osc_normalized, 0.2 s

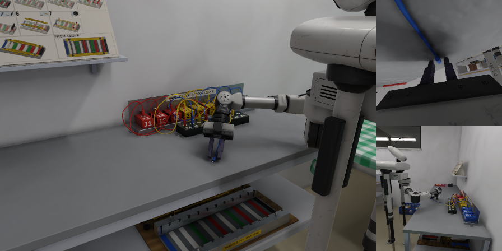R 568 133 20, -48 52 -71, -73 -68 -1, 24. Base. Camera -209 723 511, 79 -49 -36, -52 -85 0

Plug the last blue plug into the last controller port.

[-0.002, 0.006, -0.011, 0.000, 0.000, 0.000, 0.57, 0.000, 0.000, 0.000]
